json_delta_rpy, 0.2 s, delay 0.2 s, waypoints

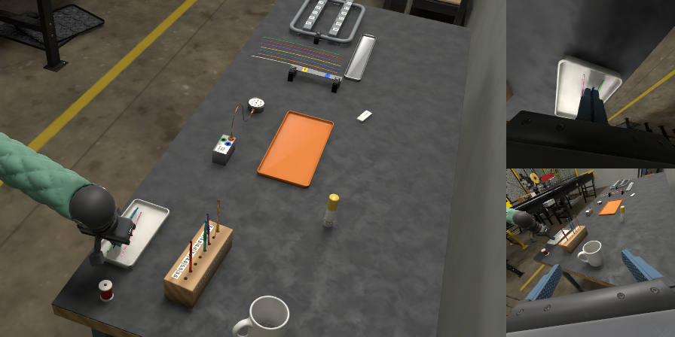R 624 -7 211, 8 92 -38, 99 -10 -5, 110. L 371 491 33, 21 35 -91, -85 52 1, 2. Camera 318 -435 1068, 28 70 -66, 95 -30 8

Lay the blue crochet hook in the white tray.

{"right": {"position": {"x": 0.1, "y": -0.3, "z": -0.5}, "rotation": {"roll": 0.0, "pitch": -0.1, "yaw": 0.0}}, "left": {"position": {"x": 0.4, "y": 0.0, "z": -8.6}, "rotation": {"roll": -0.5, "pitch": -0.2, "yaw": 0.3}, "grip": 0.08}}
